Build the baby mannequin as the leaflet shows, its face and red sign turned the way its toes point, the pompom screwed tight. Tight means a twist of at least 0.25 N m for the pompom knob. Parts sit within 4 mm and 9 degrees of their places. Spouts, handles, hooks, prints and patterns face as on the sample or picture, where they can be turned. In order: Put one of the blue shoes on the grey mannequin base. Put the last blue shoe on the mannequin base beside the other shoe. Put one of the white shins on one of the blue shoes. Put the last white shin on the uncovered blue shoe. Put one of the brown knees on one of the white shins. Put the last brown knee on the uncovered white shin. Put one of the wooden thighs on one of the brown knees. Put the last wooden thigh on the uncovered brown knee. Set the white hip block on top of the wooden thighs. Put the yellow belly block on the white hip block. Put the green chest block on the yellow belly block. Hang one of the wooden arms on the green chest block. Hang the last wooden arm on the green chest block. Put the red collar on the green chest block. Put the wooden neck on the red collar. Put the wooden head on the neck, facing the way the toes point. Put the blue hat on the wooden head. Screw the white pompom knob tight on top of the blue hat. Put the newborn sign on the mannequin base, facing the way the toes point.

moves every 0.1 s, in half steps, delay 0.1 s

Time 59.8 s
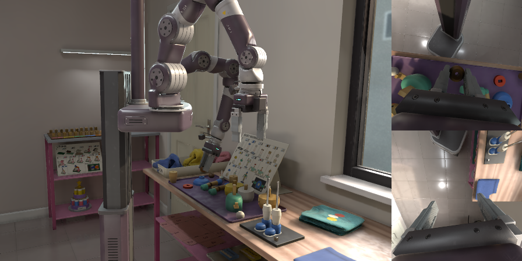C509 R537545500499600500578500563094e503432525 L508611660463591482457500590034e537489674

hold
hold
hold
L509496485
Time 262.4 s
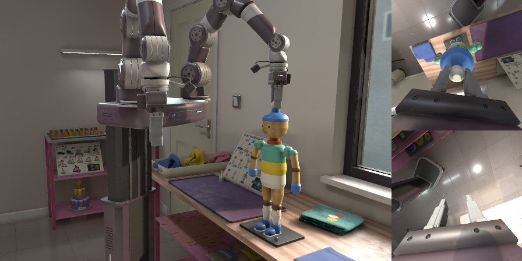C509 R473544468500600500519500402045e459430508 L573528576501600499509501600035e526428606

L499500502500558500500
L497500503500558500500
L497500503500558500500
L499498504500558500500
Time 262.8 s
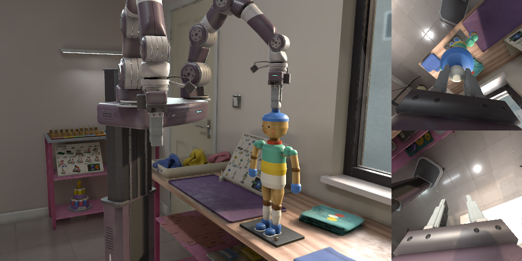C509 R473544468500600500519500402045e459430508 L573528576500600499549501587035e526428606

L499498504500558500500
L499500502500558500500
L497500503499558498500
L497498503499558498500
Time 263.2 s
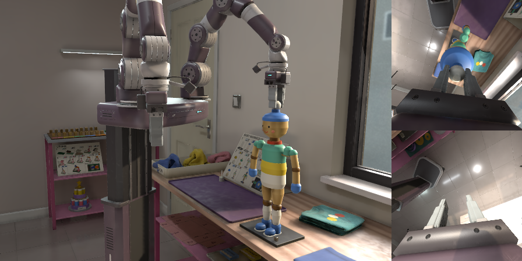C509 R473544468500600500519500402045e459430508 L573528576501600499580500560035e526428606

L499498502500558500500
L499500502500556500500
L499500502500556500500
L499498504500558500500
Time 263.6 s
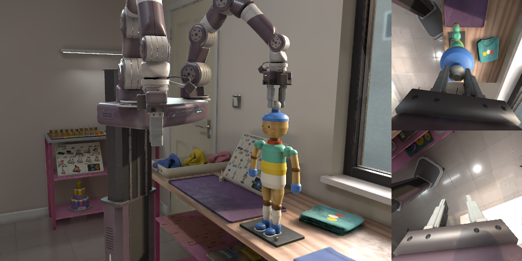C509 R473544468500600500519500402045e459430508 L573528576501600499597500522035e526428606

L499498504500558500500
L499498502500558500500
L497498503500558500500
L499498502500558500500
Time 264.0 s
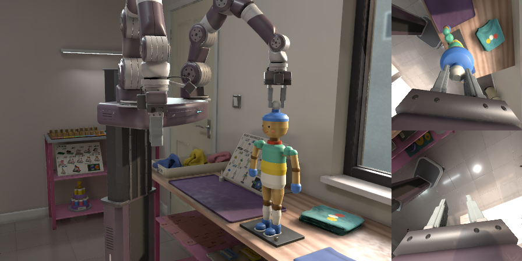C509 R473544468500600500519500402045e459430508 L573528576500600499598499480035e526428606

L499498502500558500500
L499498502500558500500
L497498503500558500500
L497498505500558500500
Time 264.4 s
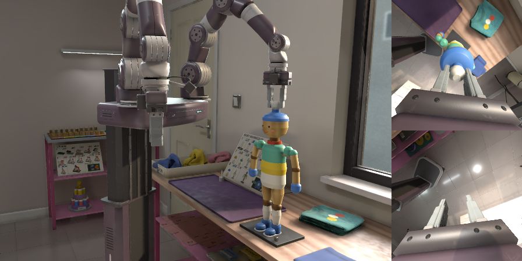C509 R473544468500600500519500402045e459430508 L573528576501600500582499442035e526428605

L499498504500558500500
L499498502500558500500
L499498502500558500500
L499498502500558500500
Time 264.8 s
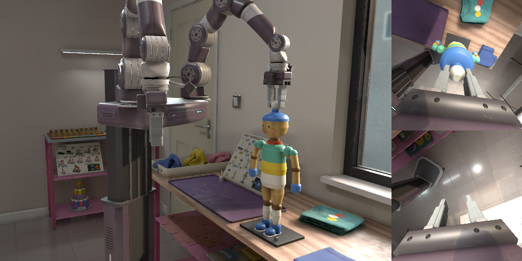C509 R473544468500600500519500402045e459430508 L573528576501600500551499414035e526428605

L499498502500558500500
L497498503500558500500
L497498503500546500500
L497498503498526501500
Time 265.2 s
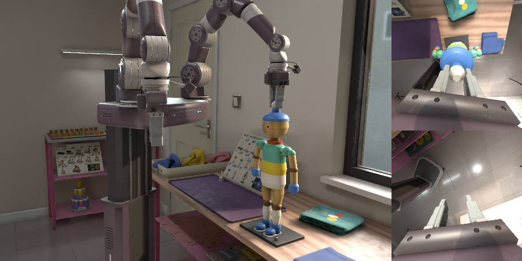C509 R473544468500600500519500402045e459430508 L574528576501600500516500401035e526428606

L499498502500496500500
hold
hold
hold
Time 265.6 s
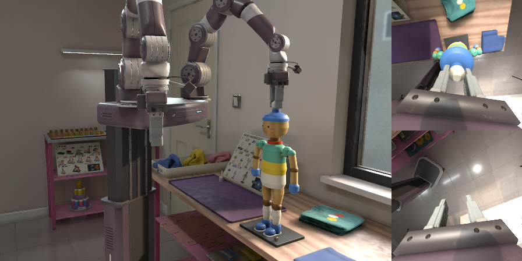C509 R473544468500600500519500402045e459430508 L574528576501600500518500402035e526428605

hold
L499498502500500500510
hold
L499498502500496500500
L499498502500458500500
